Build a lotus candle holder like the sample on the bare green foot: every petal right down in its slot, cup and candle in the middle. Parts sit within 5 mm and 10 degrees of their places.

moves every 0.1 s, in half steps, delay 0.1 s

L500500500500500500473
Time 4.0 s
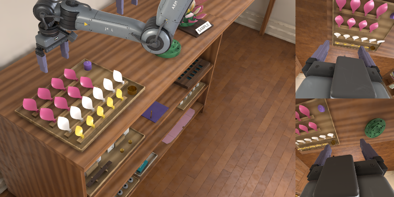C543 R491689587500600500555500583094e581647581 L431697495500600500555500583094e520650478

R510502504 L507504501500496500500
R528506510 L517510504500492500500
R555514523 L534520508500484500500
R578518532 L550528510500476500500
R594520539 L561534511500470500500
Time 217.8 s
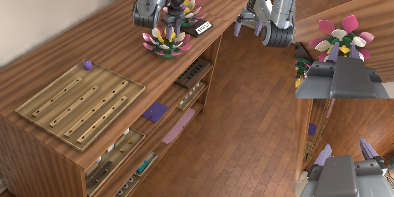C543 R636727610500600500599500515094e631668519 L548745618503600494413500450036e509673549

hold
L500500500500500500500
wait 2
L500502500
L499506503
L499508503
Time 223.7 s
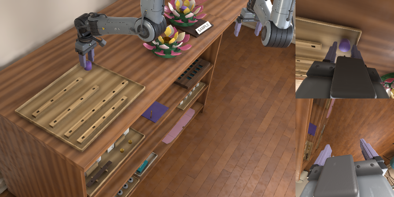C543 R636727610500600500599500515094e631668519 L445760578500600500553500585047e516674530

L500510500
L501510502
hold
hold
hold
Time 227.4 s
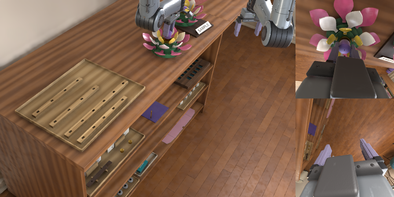C543 R636727610500600500599500515094e631668519 L542745628494600503553500585036e515673544

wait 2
L500500500
hold
L500500500502500504500
L498500501505500507500
hold
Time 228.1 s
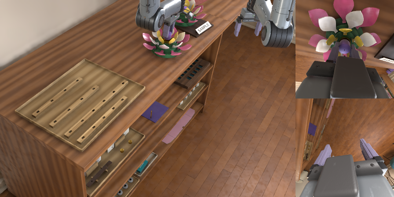C543 R636727610500600500599500515094e631668519 L542745628492600505552500585036e514673545

L498502501502500504500
L500504500
L502506499
L502508499
L502506499
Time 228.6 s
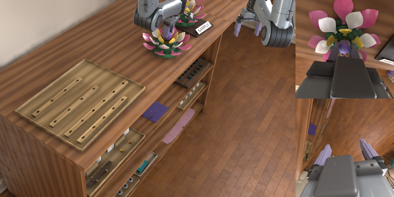C543 R636727610500600500599500515094e631668519 L542746628490599506553500585036e514673545

L502504499
L502506499
L500508500499500498500
L498510501498500494500
L498510501496500495500
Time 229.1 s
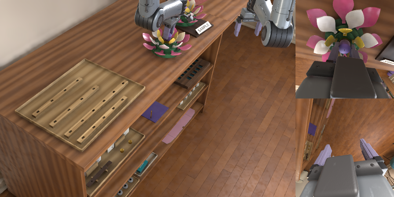C543 R636727610500600500599500515094e631668519 L542748628491599506553500585036e515673545

L500510500496502495500
L499510503498500494500
L498512501498500496500
L500508500499500498500
hold
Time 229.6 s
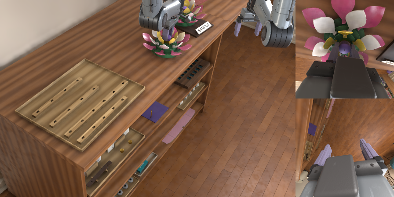C543 R636727610500600500599500515094e631668519 L542751628495600503553500585036e518673545

hold
hold
L500502500500500500510
L500502500500500500509
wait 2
L500496500
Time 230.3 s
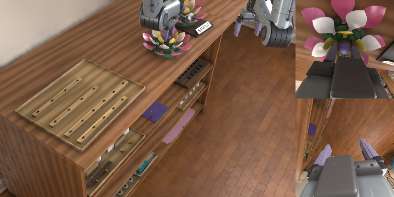C543 R636727610500600500599500515094e631668519 L542751628496600503553500585045e519673545

L500480500
L500458500
L498426501
L500400496
L506390478499500498500
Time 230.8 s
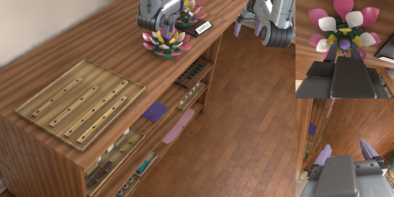C543 R636727610500600500599500515094e631668519 L542739628496600503553500585045e512673544

L515396457
L524424427497500497500
L527454409494500496500
L526480411494500496500
L522494428497500497500
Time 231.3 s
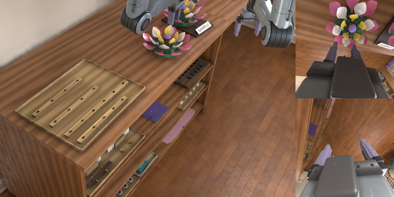C543 R636727609500600500599500515094e631668519 L547718611499600501553500585045e498673537

L517500452
L509502470497500499500
L504500488
hold
L500500500
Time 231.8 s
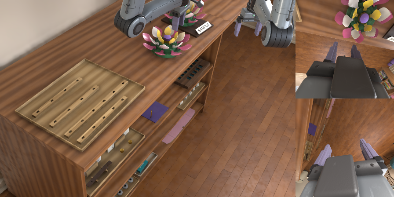C543 R636727610500600500599500515094e631668519 L550718602500600500553500585045e496673534

hold
hold
hold
hold
hold
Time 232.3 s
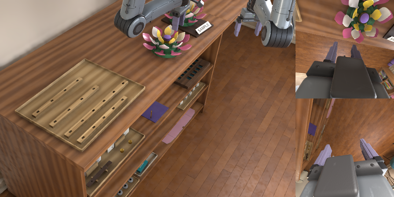C543 R636727610500600500599500515094e631668519 L550718602500600500553500585045e496673534

hold
hold
hold
hold
hold
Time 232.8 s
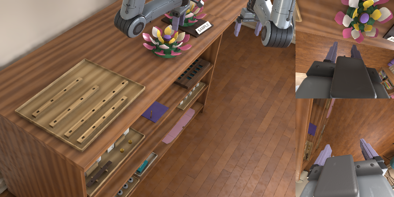C543 R636727610500600500599500515094e631668519 L550718602500600500553500585045e496673534

done
